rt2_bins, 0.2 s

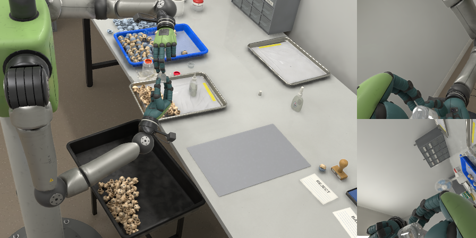R 461 1 314, 1 50 87, 70 61 -37, 24, tips 16 26 124, 24 65 125, 6 66 126, -10 42 56, -22 42 51. L 461 23 350, 0 -49 -87, 31 83 -47, 21, tips 14 -28 124, 24 -64 125, 6 -65 126, -10 -43 56, -22 -42 51. Camera 160 -1213 1233, 22 72 -65, 97 -22 8

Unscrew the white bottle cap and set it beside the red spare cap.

0 128 128 128 128 119 113 231 128 128 128 128 128 128 128 128 128 128 128 128 128 128 128 129 128 129 134 163 191 238 128 128 128 128 128 128 128 128 128 128 128 128 128 128 128
